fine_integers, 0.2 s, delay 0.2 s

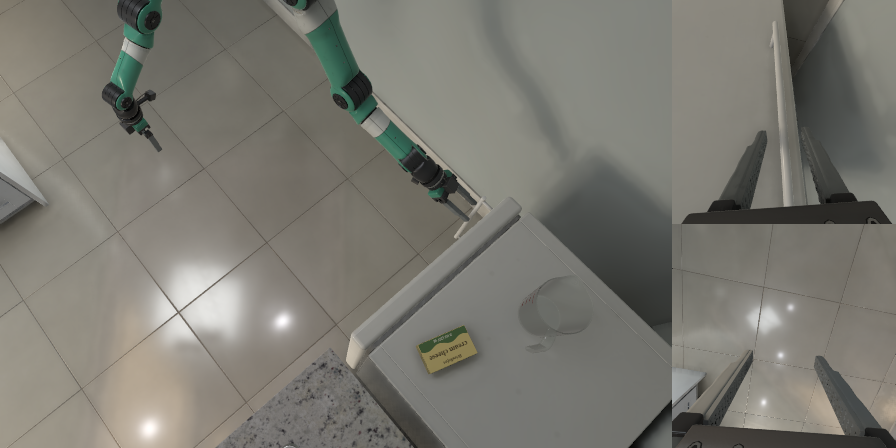R 399 -152 619, 0 0 -100, 0 100 0, 80. L -73 739 706, -23 78 -59, -96 -28 0, 44. Base. Camera 550 821 2056, -23 -23 -95, -69 72 0
39875,-15178,61890,2,-31411,-23,8000,-7347,73912,70633,-19145,14395,9787,4400,0,0,0

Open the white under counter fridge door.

39880,-15207,61903,1,-31416,0,8000,-8018,76142,70691,-19264,14418,9721,400,6,1,2
